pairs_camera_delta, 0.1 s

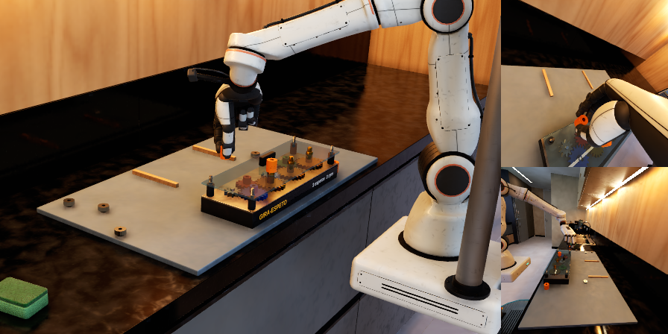R -58 -47 1731, -6 94 35, -10 -35 93, 14, tips 21 48 176, 35 83 178, 8 83 177, -14 61 80, -31 60 72. Base. Camera 736, 5 -93 -36

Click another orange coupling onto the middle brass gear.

position x=+60 y=-20 z=+28 rotation rx=+0.7 ry=-3.1 rz=-1.5 grip=-13 thumb thumb_x=+3 thumb_y=+28 thumb_z=-10 index index_x=-4 index_y=-16 index_z=-6 middle middle_x=+0 middle_y=-12 middle_z=-5 ring ring_x=+0 ring_y=+0 ring_z=+0 little little_x=+1 little_y=+0 little_z=+0 | base forward=+0 left=+0 turn_left=+0.0
